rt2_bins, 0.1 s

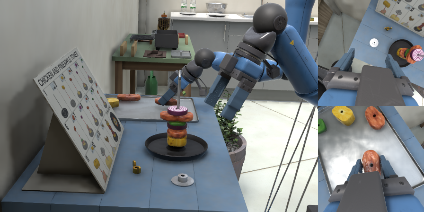R 528 -292 36, 58 -28 -77, -44 -90 0, 55. L 504 325 199, 46 5 -88, 10 -100 0, 94. Base. Camera 778 1197 474, -14 -94 -30, -99 14 3

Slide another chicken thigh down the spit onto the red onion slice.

0 129 134 140 128 128 140 113 128 128 128 128 128 128 0 128 128 128
